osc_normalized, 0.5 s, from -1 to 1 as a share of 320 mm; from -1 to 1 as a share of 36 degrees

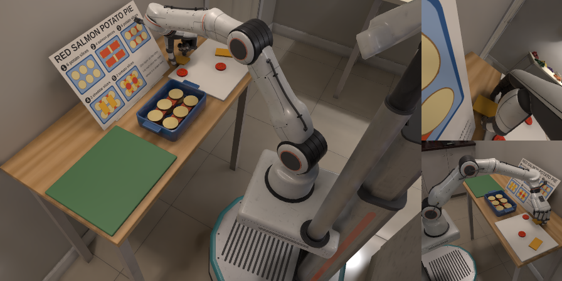R 664 -367 32, -2 -2 -100, -13 -99 2, 35, tips 21 28 177, 22 105 178, 8 62 105, -14 57 94, -31 55 84. Base. Camera 97 678 909, 23 -59 -77, -92 -39 3

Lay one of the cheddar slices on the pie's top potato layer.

[0.004, 0.003, -0.030, 0.000, 0.001, -0.028, 0.50, 0.000, 0.000, 0.000, 0.000, 0.000, 0.000, 0.000, 0.000, 0.000, 0.000, 0.000, 0.000, 0.000, 0.000, 0.000, 0.000, 0.000, 0.000]
